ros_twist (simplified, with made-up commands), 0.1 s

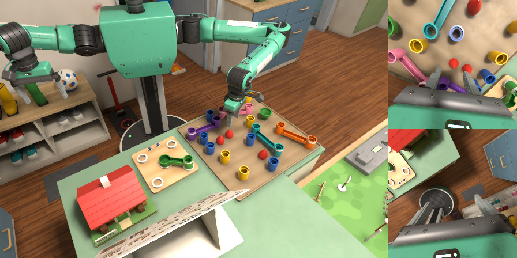R 451 -352 1071, 0 0 -100, 0 -100 0, 110. L 515 325 873, 0 0 -100, 67 -74 0, 56. Base. Camera 1192 1 1561, -68 15 -71, 23 97 -1

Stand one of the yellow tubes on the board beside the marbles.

right_twist: {linear: {x: 0.000, y: 0.000, z: 0.000}, angular: {x: 0.00, y: 0.00, z: 0.00}}
right_gripper: {position: 0.110}
left_twist: {linear: {x: -0.088, y: 0.221, z: -0.005}, angular: {x: 0.02, y: 0.01, z: -0.30}}
left_gripper: {position: 0.056}
cmd_vel: {linear: {x: 0.000, y: 0.000}, angular: {z: 0.00}}
